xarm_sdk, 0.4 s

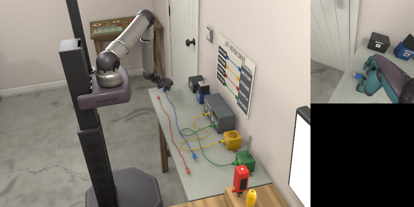R 406 365 24, 1 43 -90, 100 -2 0, 14, tips 17 26 107, 17 67 108, 6 43 74, -10 40 66, -22 39 60. Base. Camera 83 -1287 1044, 12 82 -56, 98 -19 -7
arm.set_servo_cartesian([405.5, 364.8, 24.3, -179.9, -25.3, 88.7])
arm.set_gripper_position(126)
arm.move_thumb(17.0, 26.2, 106.5)
arm.move_index(17.2, 67.3, 107.7)
arm.move_middle(6.4, 43.4, 73.8)
arm.move_ring(-9.9, 40.1, 66.4)
arm.move_little(-21.5, 38.7, 59.6)
base.move(0.0, 0.0, 0.0)

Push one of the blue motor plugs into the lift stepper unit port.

arm.set_servo_cartesian([404.3, 367.5, 19.3, -180.3, -25.4, 90.4])
arm.set_gripper_position(125)
arm.move_thumb(17.2, 26.0, 106.7)
arm.move_index(17.1, 67.3, 107.6)
arm.move_middle(6.4, 43.5, 73.9)
arm.move_ring(-9.9, 40.1, 65.8)
arm.move_little(-21.3, 38.7, 59.6)
base.move(0.1, 0.0, 0.0)
